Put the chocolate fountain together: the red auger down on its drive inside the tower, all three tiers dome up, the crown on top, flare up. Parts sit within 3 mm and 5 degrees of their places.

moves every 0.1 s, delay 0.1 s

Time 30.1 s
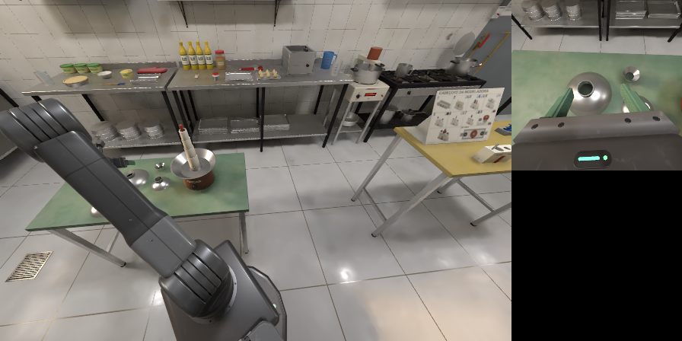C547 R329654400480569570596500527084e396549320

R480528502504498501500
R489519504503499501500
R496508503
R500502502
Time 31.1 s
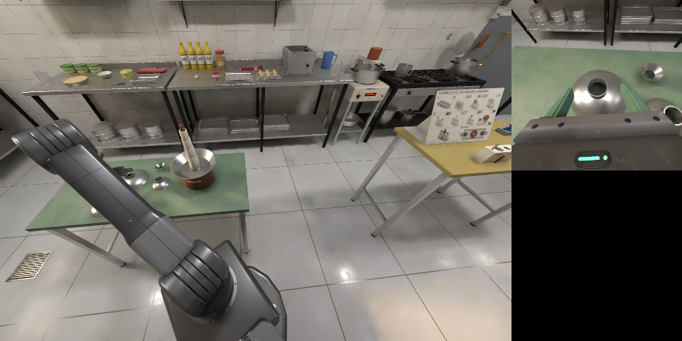C547 R321666401477564573596500529084e387563324

hold
hold
hold
R499507504
R497515509
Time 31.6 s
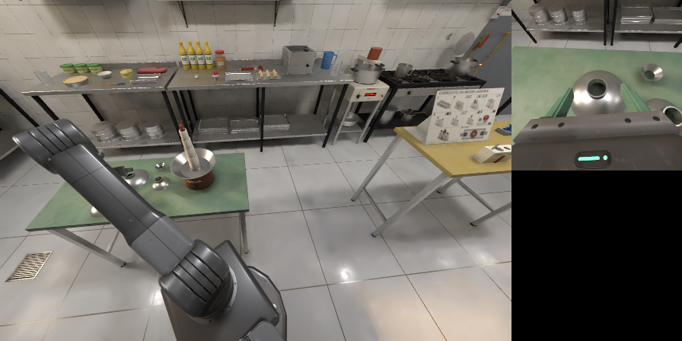C547 R321666401477564573596500529084e387563324

R496520513
R497520513500500500493
R498520512
R498517511501500500485
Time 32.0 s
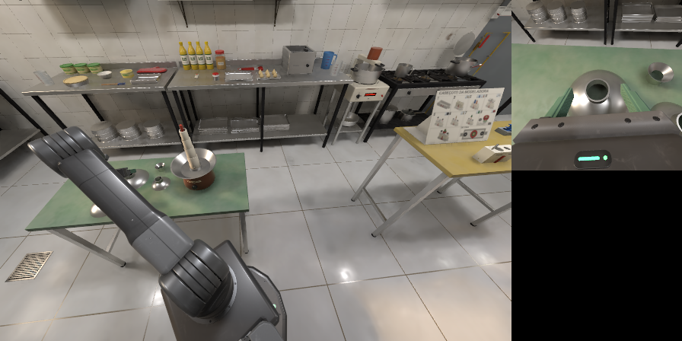C547 R320674406478565573596500529084e385571328

R498513509
R499510506
R500506502
hold
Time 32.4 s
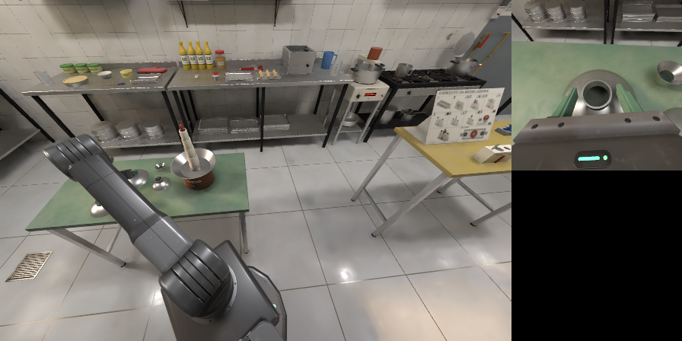C547 R318681410478564574596499529069e383578331

hold
R501499500500500500471
hold
hold
hold
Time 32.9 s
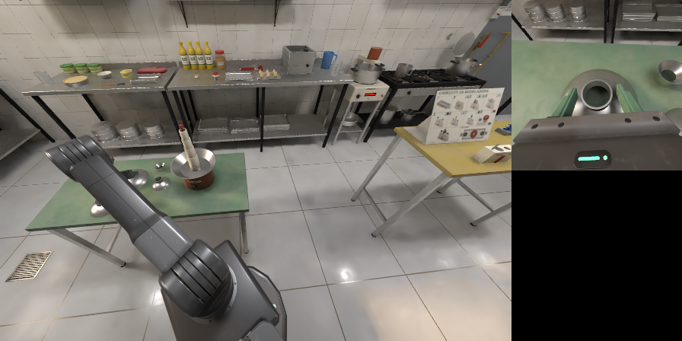C547 R318681410478564574596499529069e383578331

hold
hold
hold
hold
R502491500
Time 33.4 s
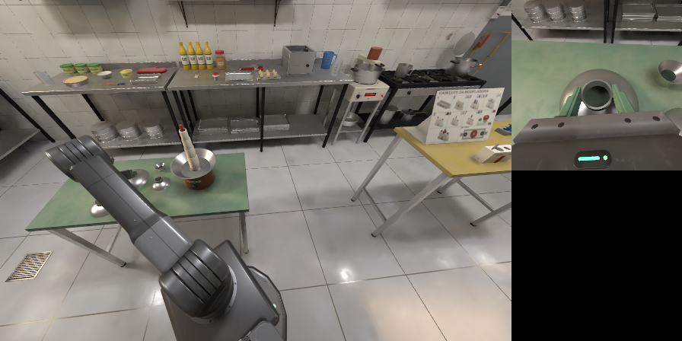C547 R318681410478564574596499529053e383578331

R506483499
R516471498
R527464496
R533459495
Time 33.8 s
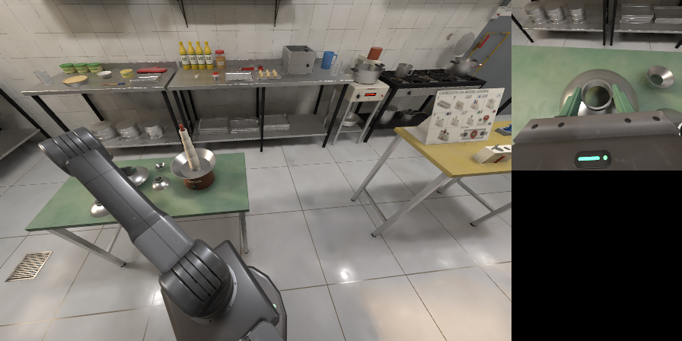C547 R323673410478564574596499529053e386572330

R535457494
R535455495
R534454495
R532453495
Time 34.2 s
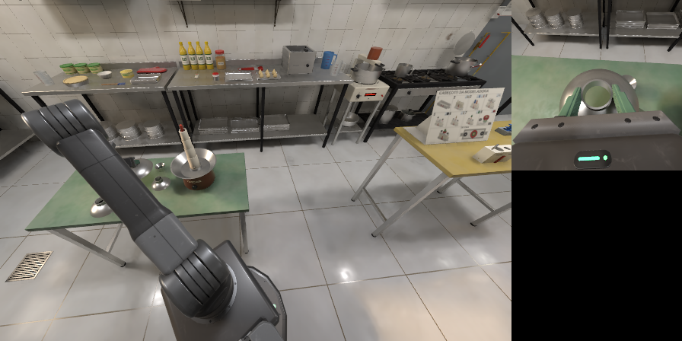C547 R337655408478564573596500529053e398553328

R532452496
R531451496500501500500
R530451496500502500500
R529451496500504500500
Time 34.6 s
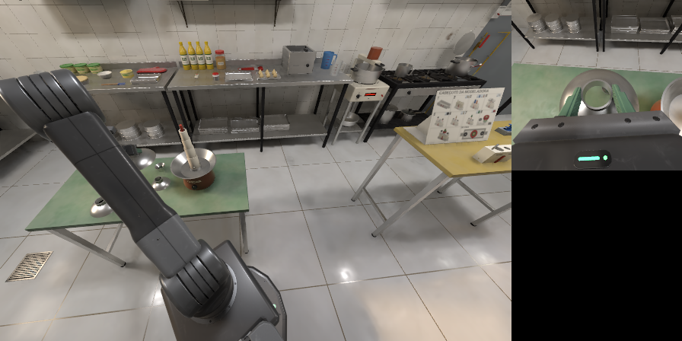C547 R350634406478564573596500529053e411536321

R528451497500505500500
R528450498501505500500
R529450498501506500500
R531451499500506500500
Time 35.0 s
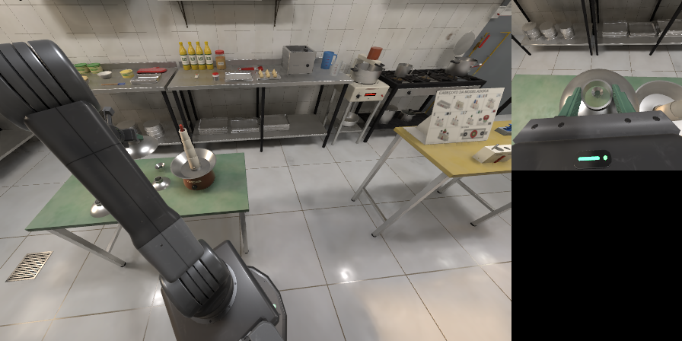C547 R363614405483564575597500522053e423524310

R532452501500506500500
R535454502500506500500
R538457503500506500500
R543463505501506500500
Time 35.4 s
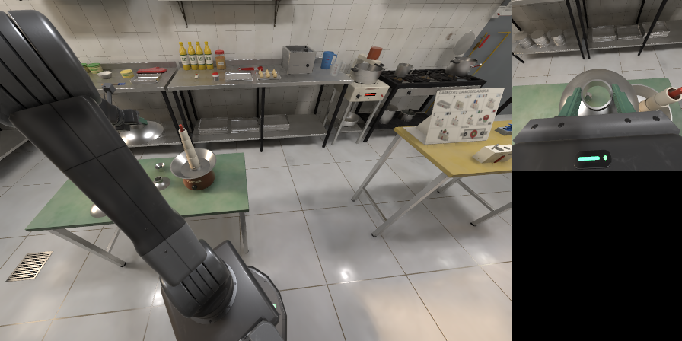C547 R377594406489564576599500514053e435516301

R548471508501506500500
R552482509500506500500
R554492509500506500500
R552501508500505500500
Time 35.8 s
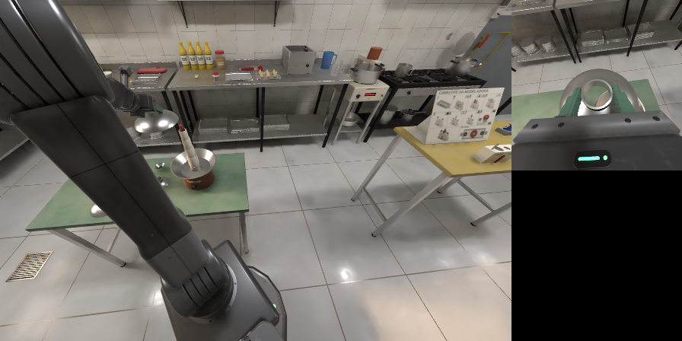C547 R398584410496564577600500505053e445512295

R547508507500505500500
R534511504
R519513502501502500500
R508517500
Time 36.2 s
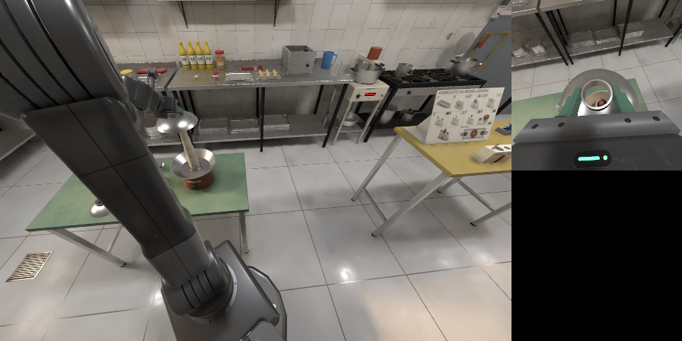C547 R415588413500564577600501500053e451511294

R502522499
R500523499
R500522499
R501519498
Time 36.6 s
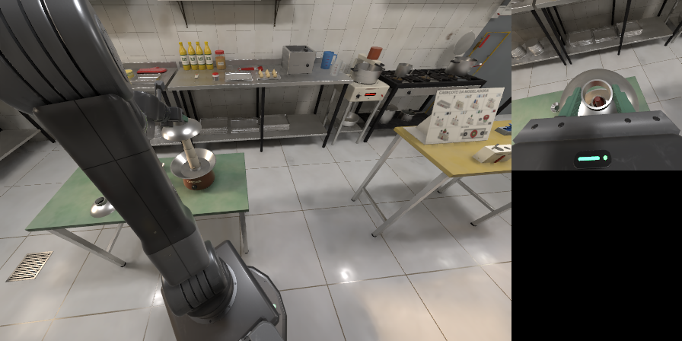C547 R416598413501564577600500499053e450512298

R501514498
R500508498
R500502499
hold
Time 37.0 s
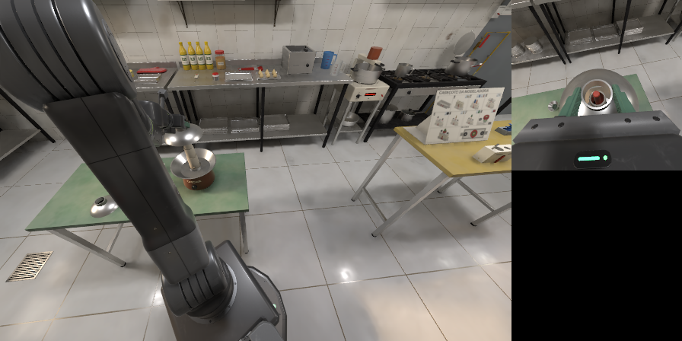C547 R416603413501564577600500499053e448514302

hold
hold
hold
R500498498
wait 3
R500508499500500499500
R499518499
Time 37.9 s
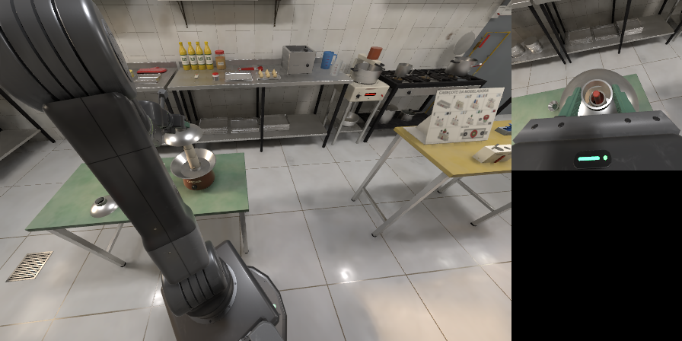C547 R416603413501564577600500499053e448513302

R500527500
R501532500
R501534499
R500533498
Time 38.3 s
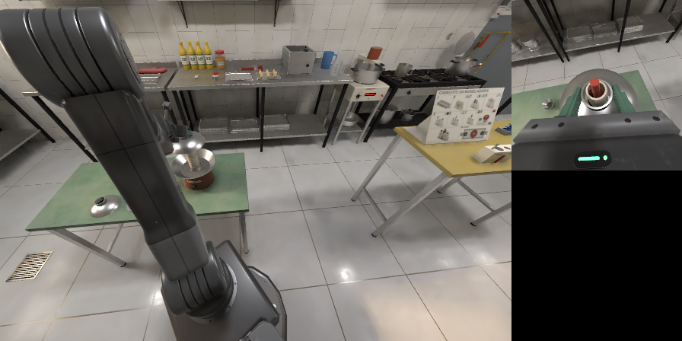C547 R416616413501564577600499499053e446516309

R500526498
R500519498
R501513498
R501510499
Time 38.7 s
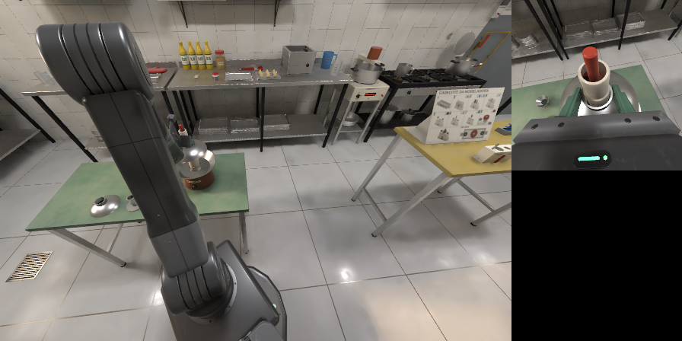C547 R416627413501564577600499499053e445520317

R500511499
R500515499
R500518499
R501520499
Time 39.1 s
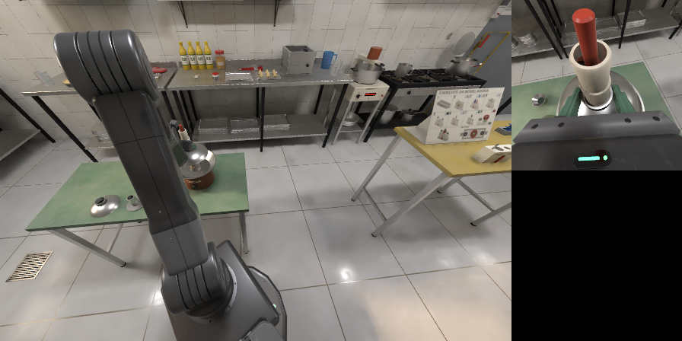C547 R416634413501564577600499499053e444523322

R500519498
R500515498
R500508499
R501504499500500500525
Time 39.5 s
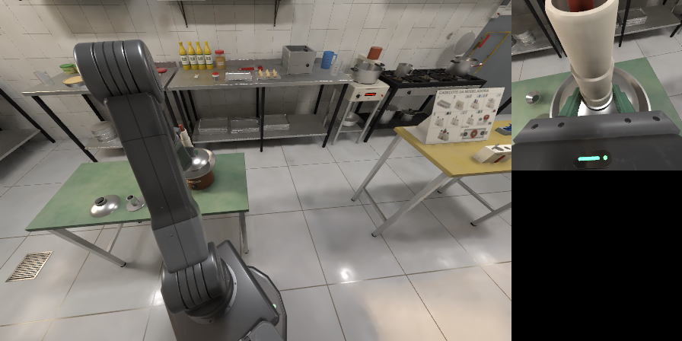C547 R416642413501564577600499499053e443526328

R501501499
hold
hold
hold
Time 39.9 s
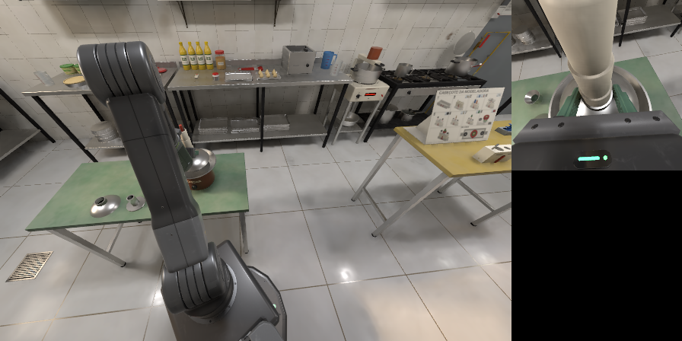C547 R416642413501564577600499499068e443527329

hold
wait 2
R500492490
R499485481
R495483476500499500500
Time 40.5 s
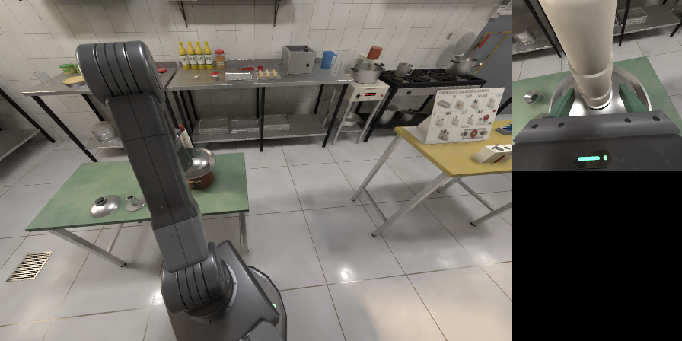C547 R416641412501564577600499499078e443526328

R488487475499498500500
R476494472498497500500
R465501469498496499500
R458507471498496499500
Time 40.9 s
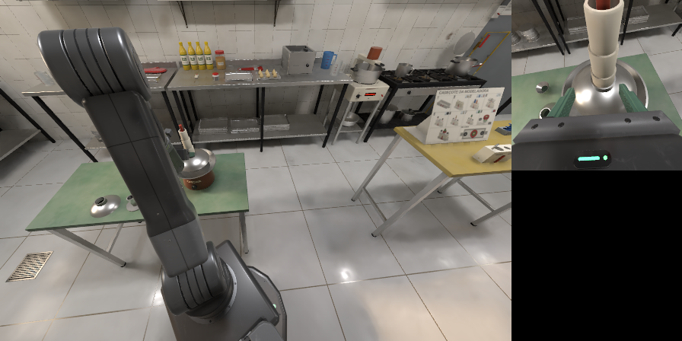C547 R410636401499565576600500502078e441521319

R454511474498495500500
R452513479498495500500
R452515482497495500500
R451517486497494500500
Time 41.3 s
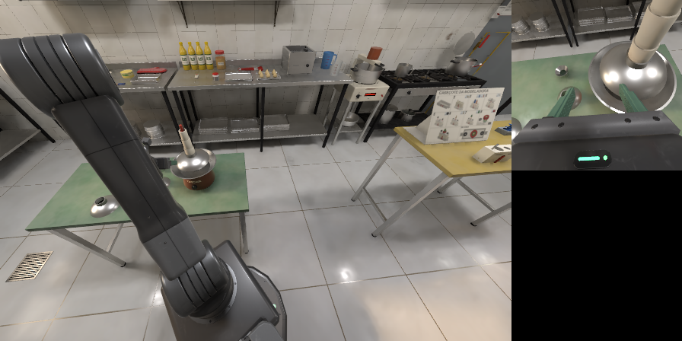C547 R391641390495567574600499509078e429524315

R451517488497494500500
R451516489497494500500
R450515488497494500500
R451515486497494500500
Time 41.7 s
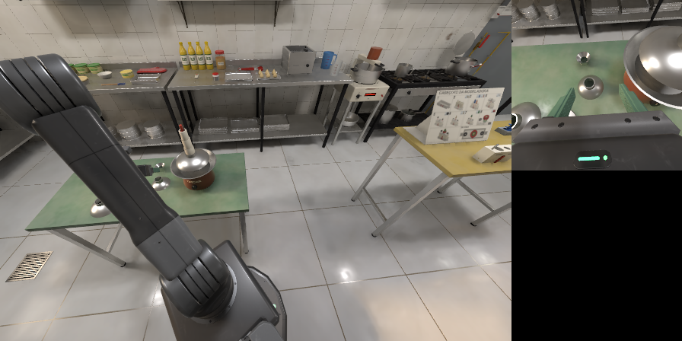C547 R370648384489571570599499517078e415530315

R451514484498494500500
R451513483498494500500
R452512481497494500500
R452512480497495500500
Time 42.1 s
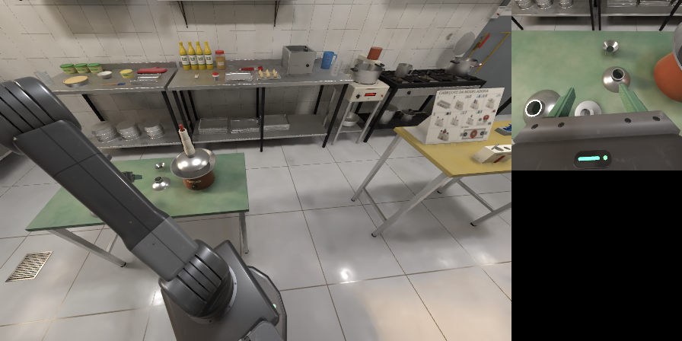C547 R348655378483573566597499526078e402538312

R453512479498495500500
R453512478498495500500
R454511478498496500500
R456510478
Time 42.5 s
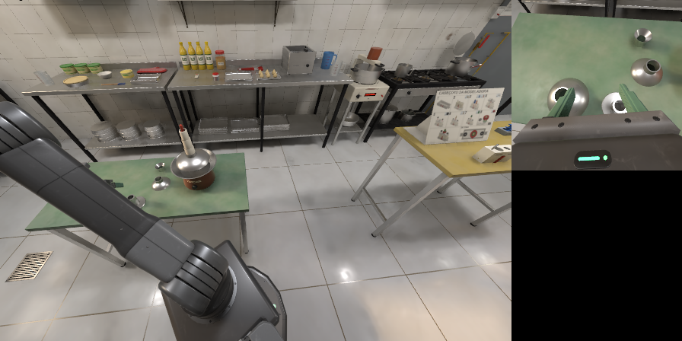C547 R327661368479576561595499533078e390546306

R461510479
R471508484
R481505490
R491502496
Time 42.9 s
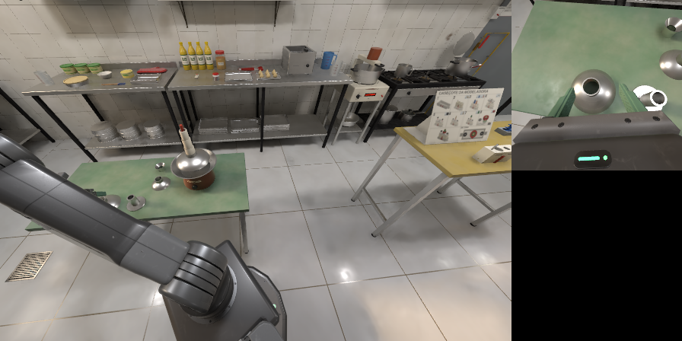C547 R310666360478577560594499534078e381555299

hold
hold
hold
hold
hold
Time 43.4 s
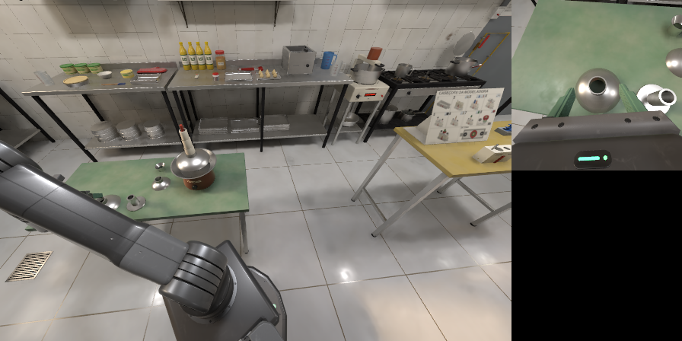C547 R308666359478577560594500534078e379557298

R502499501
hold
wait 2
R500507504
R499516508
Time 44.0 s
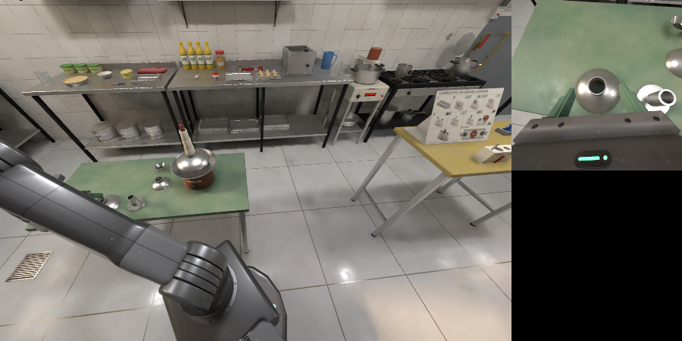C547 R308666359478577560594500534078e379556299

R498521510
R497521510500500501493
R498521510
R498519509500500500485
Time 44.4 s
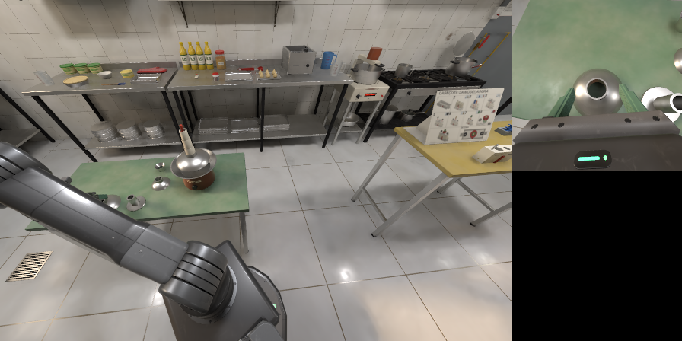C547 R307675363478577560594500534078e376563302

R499515507
R499511505
R500505503
hold
